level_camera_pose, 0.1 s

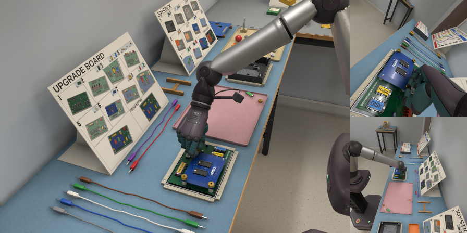R 46 663 756, 0 100 0, -47 0 -88, 3, tips 18 33 106, 18 58 108, 7 44 70, -10 40 62, -21 39 56. Base. Camera 693, -2 57 82, 100 3 0
R512666439500600500453500412003t500500500i500500500m500500500r500500500l500500500 B500500500

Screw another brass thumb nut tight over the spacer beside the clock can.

R512666439501600501411501455000t501504498i501493497m500500497r500500497l500501498
